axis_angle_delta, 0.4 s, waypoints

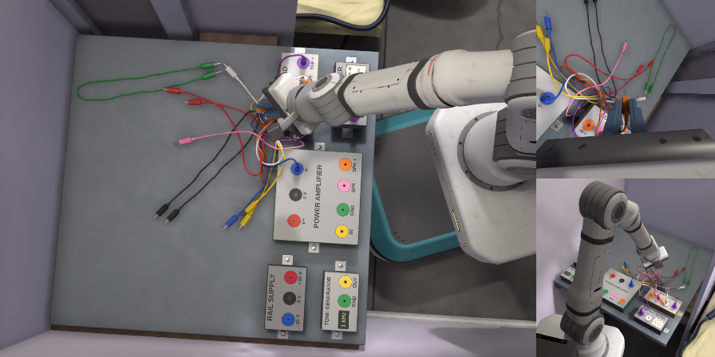R 490 -202 180, 46 -25 -85, 38 -81 45, 11. Base. Camera 551 51 1427, -2 -9 -100, -96 27 -1

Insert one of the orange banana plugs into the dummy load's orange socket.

position: -3.5 2.3 0.3; rotation: -0.41 0.91 0.06 23.7; gripper: 0.0
base: 0.0 0.0 0.0
